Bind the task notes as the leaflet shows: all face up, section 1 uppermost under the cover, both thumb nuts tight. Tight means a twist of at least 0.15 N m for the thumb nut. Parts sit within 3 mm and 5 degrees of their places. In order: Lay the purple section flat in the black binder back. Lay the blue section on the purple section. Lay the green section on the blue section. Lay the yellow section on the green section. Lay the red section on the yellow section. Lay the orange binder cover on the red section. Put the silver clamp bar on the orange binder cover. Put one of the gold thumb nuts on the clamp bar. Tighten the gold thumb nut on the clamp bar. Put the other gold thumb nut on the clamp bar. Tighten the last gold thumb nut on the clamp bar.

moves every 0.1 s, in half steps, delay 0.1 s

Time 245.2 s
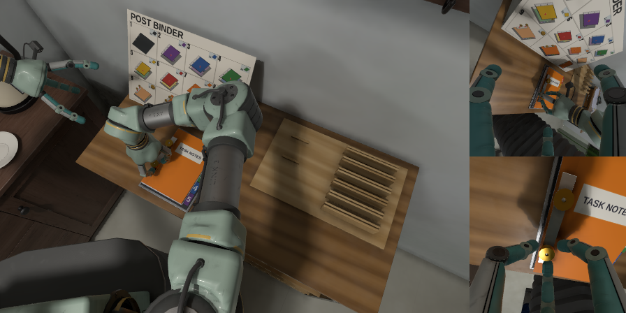C567 R434703331501600500579499438033t500475647i521513646m479512646e497615320 L394657364570571512557435550142t500582647i571459647m429459647e328617290

R500498498498350500500
R502498498498352502500
R502496498498352502500
R502496498498350502500
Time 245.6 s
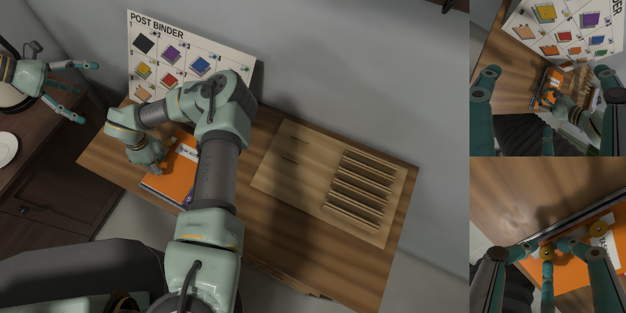C567 R434703331501600500599499514033t500475647i521513646m479512646e494609321 L394657364570571512557435550142t500582647i571459647m429459647e328617290

R500496498498350502500
R502498498500350500500
R502498498500350500500
R502498496498350500500
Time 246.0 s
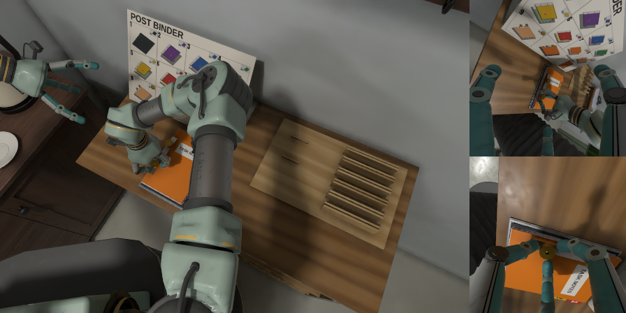C567 R434703331501600499566500575033t500475647i521513646m479512646e491604322 L394657364570571512557435550142t500582647i571459647m429459647e328617290

R500496496498350500500
R500496498498350502500
R500498498498350502500
R502498498498358502500
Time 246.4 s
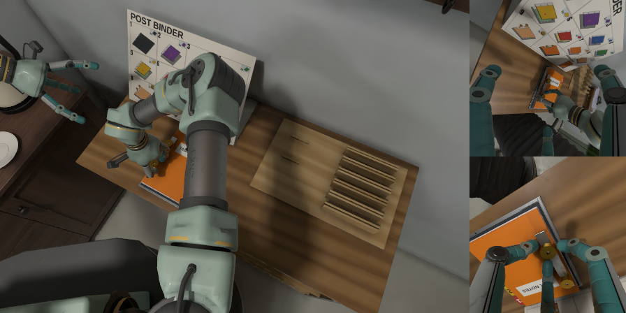C567 R434703331501600500491500600033t500475647i521513646m479512646e488600322 L394657364570571512557435550142t500582647i571459647m429459647e328617290

R502498498498396500500
R502498498500438500500
hold
hold
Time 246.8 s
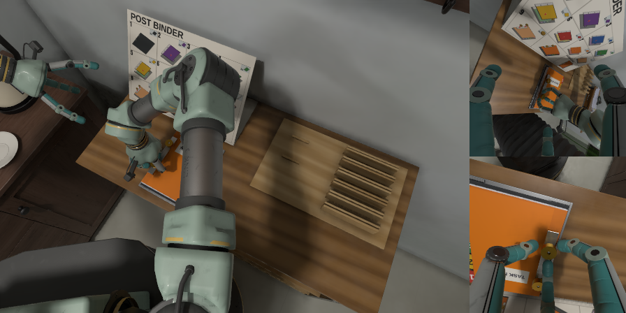C567 R434703331501600499429501570033t500475647i521513646m479512646e486598322 L394657364570571512557435550142t500582647i571459647m429459647e328617290

hold
hold
Rt500505500i497498500m503498500
Rt500506500i496498500m504498500
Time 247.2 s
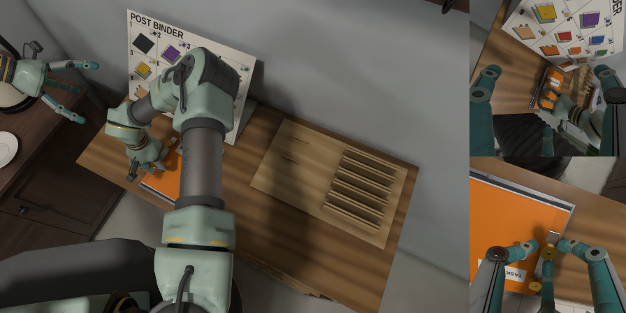C567 R434703331501600499424501565033t500475647i521512646m480512646e486598322 L394657364570571512557435550142t500582647i571459647m429459647e328617290

Rt500506500i496498500m504498500
Ri496498500m503498500
Rt500503499i497498499m503498499
Rt500506497i494496497m506496497
Rt500504498i496497498m504498498
